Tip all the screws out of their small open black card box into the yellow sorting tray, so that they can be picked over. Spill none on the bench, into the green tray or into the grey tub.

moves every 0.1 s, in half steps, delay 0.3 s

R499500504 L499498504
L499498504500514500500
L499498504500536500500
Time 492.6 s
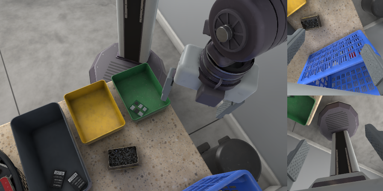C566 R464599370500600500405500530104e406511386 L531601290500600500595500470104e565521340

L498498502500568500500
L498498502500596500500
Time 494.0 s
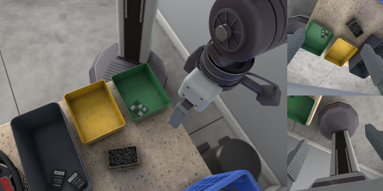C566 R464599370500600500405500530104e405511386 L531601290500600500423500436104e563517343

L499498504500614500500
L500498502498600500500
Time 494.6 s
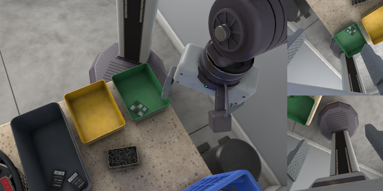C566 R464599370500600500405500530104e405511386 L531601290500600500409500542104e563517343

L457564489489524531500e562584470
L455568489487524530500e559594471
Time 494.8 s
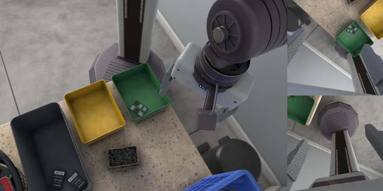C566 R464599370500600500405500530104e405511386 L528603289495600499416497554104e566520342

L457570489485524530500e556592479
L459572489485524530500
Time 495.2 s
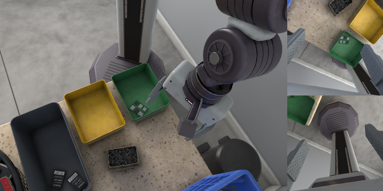C566 R464599370500600500405500530104e405511386 L520616286476597493427486567104e578534337

L461578492481522529500
L461582492479522531500
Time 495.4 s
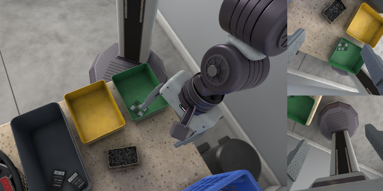C566 R464599370500600500405500530104e405511386 L517623285466594491434484574104e582542336

L463586492477522531500
L465588490477522529500
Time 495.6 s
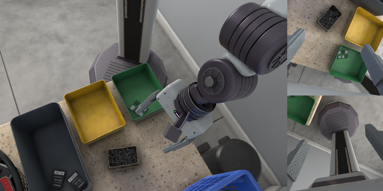C566 R464599370500600500405500530104e405511386 L513631284457589488442483580104e586549335

L467590491475520528500
L467592493475518528500e495582493
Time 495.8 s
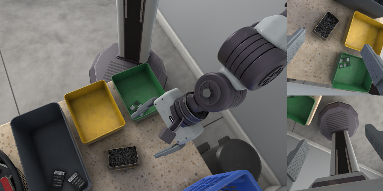C566 R464599370500600500405500530104e405511386 L509639282447584485450483585104e589557335

L470592495473516526500
L472586495476516524500
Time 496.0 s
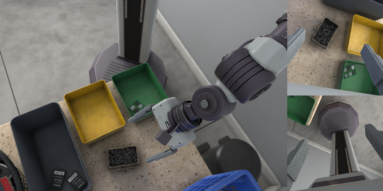C566 R464599370500600500405500530104e405511386 L506648281439577483458486589104e591565335

L478572496478512521500
L484554497483508516500
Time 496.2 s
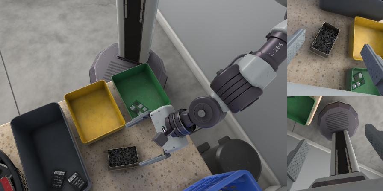C566 R464599370500600500405500530104e405511386 L503657280431570481464490593104e591573335

L490530500490504511500
L495512503
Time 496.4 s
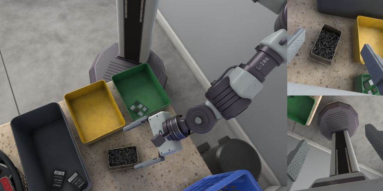C566 R464599370500600500405500530104e405511386 L501665279425563479469496595104e590580334

hold
hold
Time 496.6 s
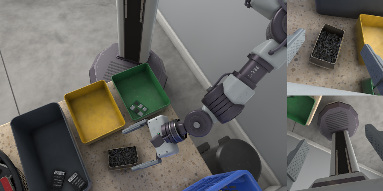C566 R464599370500600500405500530104e405511386 L500670279422558478472499596104e588587334

hold
hold
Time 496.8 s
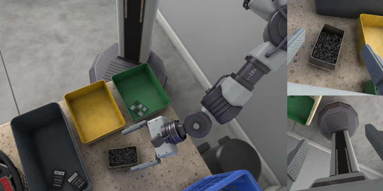C566 R464599370500600500405500530104e405511386 L499671279421557477472500596104e588589334

hold
L497496504
hold
L497496504
hold
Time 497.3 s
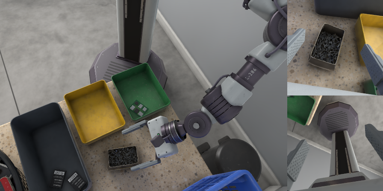C566 R464599370500600500405500530104e405511386 L499671279421557477472500596104e588589334

hold
L498498502498502500500
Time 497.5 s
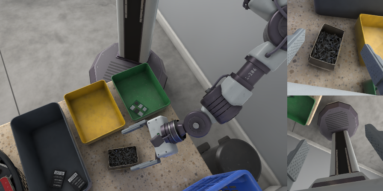C566 R464599370500600500405500530104e405511386 L499671279421557477472500596104e588589334

L496500497498506500500
L493504495500512500500
L487514492500516500500
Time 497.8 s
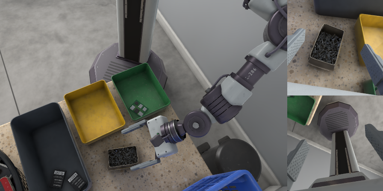C566 R464599370500600500405500530104e405511386 L499671279421557477472500596104e588589334

L481526491500518500496
L479544493
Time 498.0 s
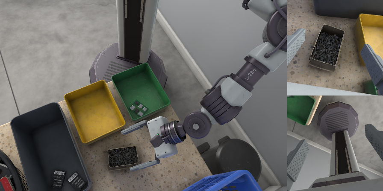C566 R464599370500600500405500530104e405511386 L499671278421557479474500597104e587589334

L477554494500506500495
L476560498
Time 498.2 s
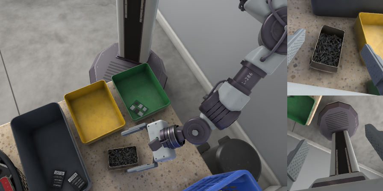C566 R464599370500600500405500530104e405511386 L498673277420557484480500598104e584590332

L476556498
L480550501
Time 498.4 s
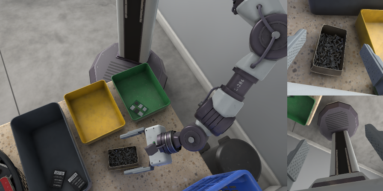C566 R464599370500600500405500530104e405511386 L496678276419557487484500599099e580593330

L482540501500498500495
L488528500
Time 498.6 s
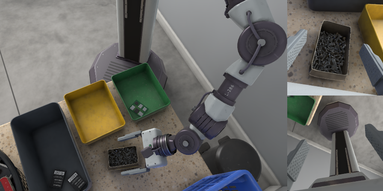C566 R464599370500600500405500530104e405511386 L493684276419557488485500599098e575598330

L492520501
L496508501
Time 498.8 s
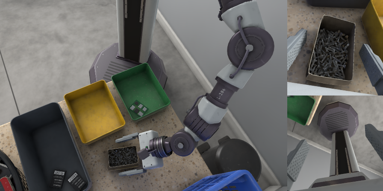C566 R464599370500600500405500530104e405511386 L491689275419557488485500599096e571602330

hold
hold
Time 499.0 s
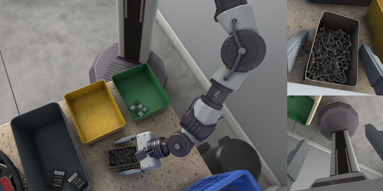C566 R464599370500600500405500530104e405511386 L490692275419557487484499599093e569605330

L500498502498500498473
L500498502
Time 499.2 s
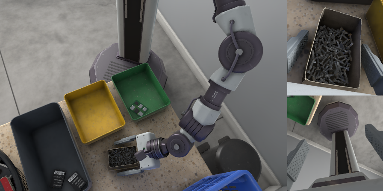C566 R464599370500600500405500530104e405511386 L490692275419557487484499599093e568607330

hold
hold
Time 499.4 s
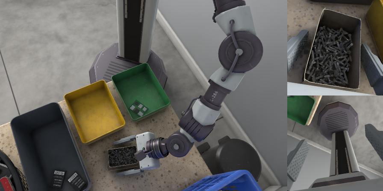C566 R464599370500600500405500530104e405511386 L490692275419557487484499599092e568607330

hold
hold
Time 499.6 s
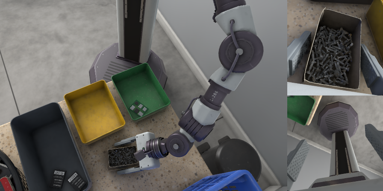C566 R464599370500600500405500530104e405511386 L490693275419558487484500599078e568606330

hold
hold
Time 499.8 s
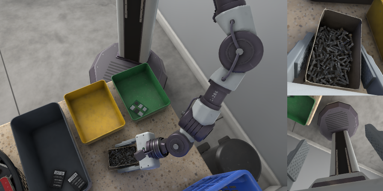C566 R464599370500600500405500530104e405511386 L490693275419558487484500599071e568606330

L499488504
L499476504
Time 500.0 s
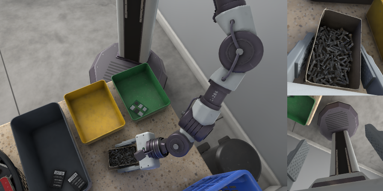C566 R464599370500600500405500530104e405511386 L490693275419558487484500599071e568606330

L498456502
L498436500
L502420502500500502500
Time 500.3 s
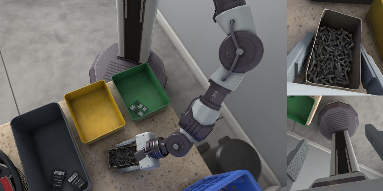C566 R464599370500600500405500530104e405511386 L490693275419558487484500599071e568606330

L499414504
L500426502
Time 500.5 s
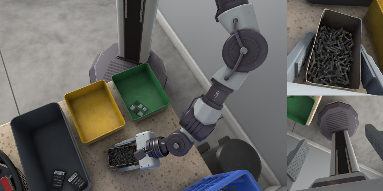C566 R464599370500600500405500530104e405511386 L490690275420558487484500599071e570603329

L498448502
L500470502
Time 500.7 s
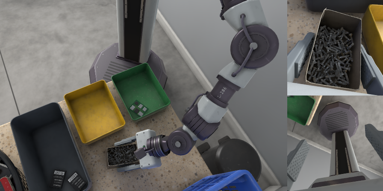C566 R464599370500600500405500530104e405511386 L490683275420558487484500599071e573598329

hold
hold
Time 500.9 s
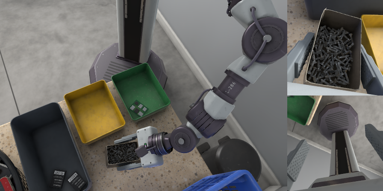C566 R464599370500600500405500530104e405511386 L490676275419558487484500599071e576593329

hold
L494492521503498496500
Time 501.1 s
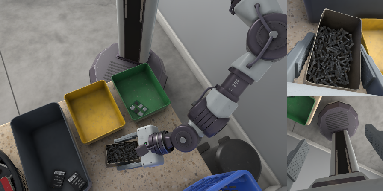C566 R464599370500600500405500530104e405511386 L490673275419558487484500599071e577591329

L489490543507492493500
L484488572516486488500e514468498
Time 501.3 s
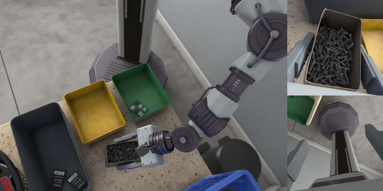C566 R464599370500600500405500530104e405511386 L490673275419558487484500599071e577591329

L482490588523484483500e511464498
R499498504 L478488598528484480500e499466494
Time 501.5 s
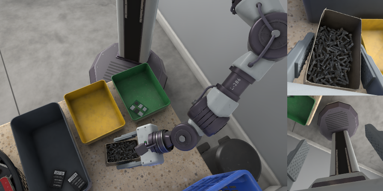C566 R464599370500600500405500530104e405511386 L489672277420559487483499599071e577591329

L476488595530482479500e491472492
L479488594532482479500e482472489
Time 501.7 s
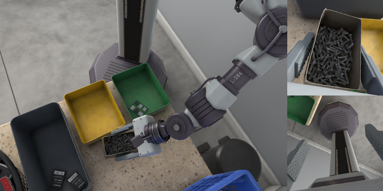C566 R464599370500600500405500530104e405511386 L488672284424563486477494597071e579588329

L478488588532484481500e470478485
L479486580533484483500e464478484
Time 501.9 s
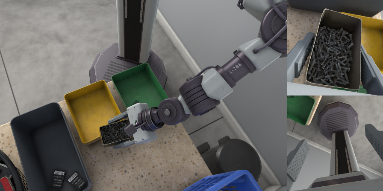C566 R464598370500600500405500530104e405511386 L485671293429569488471486595071e580584329

L477486577533484483500e455478480
L478484571535484483500e456480483
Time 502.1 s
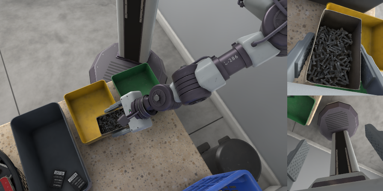C566 R464599370500600500405500530104e405511386 L483671302435575492463478590071e579581328

Re498504500 L481486568535486483500e452484484
L480482562537486484500
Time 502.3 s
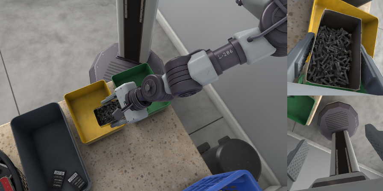C566 R464599370500600500405500530104e406511386 L481670309439579497457470585071e576579327

L480486558537486484500
L482486548537486486500
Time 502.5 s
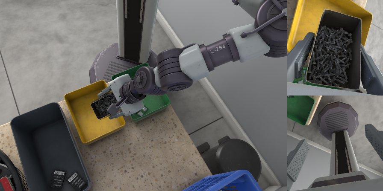C566 R464599370500600500405500530104e406512386 L478669316444583503451463579071e572577325

L483486544536486488500
L486488538536486488500
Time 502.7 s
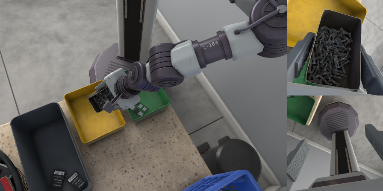C566 R464599370500600500405500530104e406511386 L476668322448585511445457571071e568575323

L485490532538486490500
L487490520538486490500
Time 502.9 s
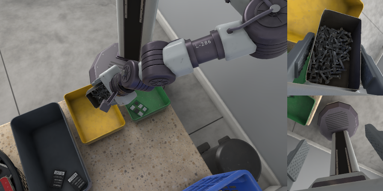C566 R464599370500600500405500530104e406511386 L474667326451585520440451563071e564575322

L490492514538488490500
L493492505538488492500
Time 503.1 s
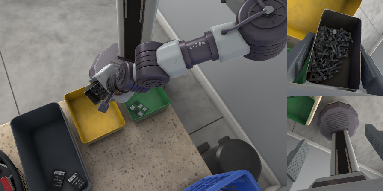C566 R464599370500600500405500530104e406511386 L473666329453584528435446553071e561575321

L494492501538488492500
L494494497537490494500
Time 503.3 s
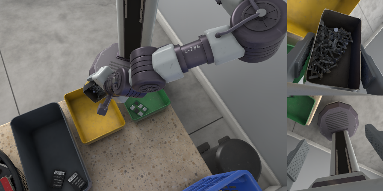C566 R464599370500600500405500530104e406511386 L472666331454581537431441542071e559577321

L494494497534490493500
L495494495531490495500
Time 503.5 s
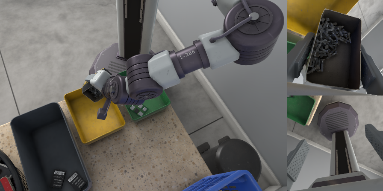C566 R464599370500600500405500530104e406511386 L471665331454576545428438532071e556578320

L497494495529490495500
L497492495529490497500
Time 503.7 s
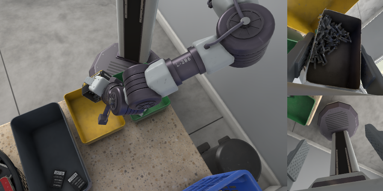C566 R464599370500600500405500530104e406511386 L470665331454571553426436521071e554581320

L497492495529490497500
L497490495529490497500
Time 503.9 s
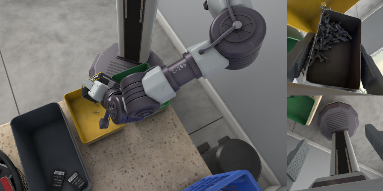C566 R464599370500600500405500530104e406511386 L470665330453566559424436511071e551583320

L497490495529490497500
L497490495529488497500
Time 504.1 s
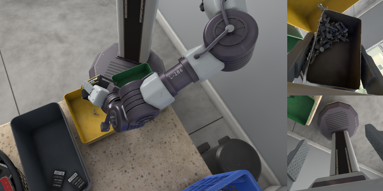C566 R464599370500600500405500530104e406511386 L470665329452560564423436503071e549585320

L497490493529488497500
L497492493529488497500
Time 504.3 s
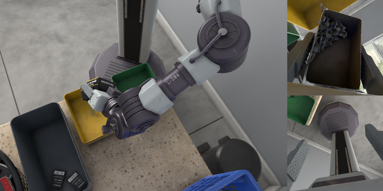C566 R464599370500600500405500530104e406511386 L469664328450554568423437494071e547587320

L497490493529488495500
L497490495529488495500
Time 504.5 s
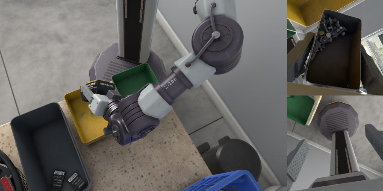C566 R464599370500600500405500530104e406511386 L469663328447548571423438484071e545590321

L497488493529488495500
L499488494529488495500
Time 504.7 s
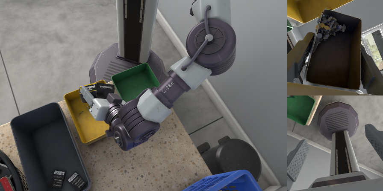C566 R464599370500600500405500530104e406511386 L469663327445541573423441475071e543592321

L499484492531488495500
L497482493534488493500
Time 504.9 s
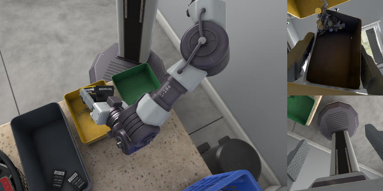C566 R464599370500600500405500530104e406511386 L468662326443535574423445466071e540595322

L497478491536488492500
L497474491538488492500
